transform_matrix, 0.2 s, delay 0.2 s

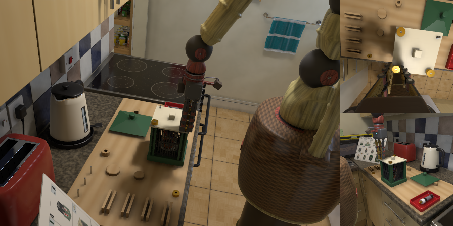R 391 185 1109, 1 0 -100, 43 -90 0, 22. Camera 115 1074 1738, 30 -79 -54, -90 -42 11
matrix: 0.903 0.430 0.008 0.391 0.430 -0.903 0.001 0.185 0.008 0.002 -1.000 1.109; gripper: 0.022

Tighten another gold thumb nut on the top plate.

matrix: 0.916 -0.401 0.006 0.390 -0.401 -0.916 0.006 0.185 0.004 -0.008 -1.000 1.109; gripper: 0.012
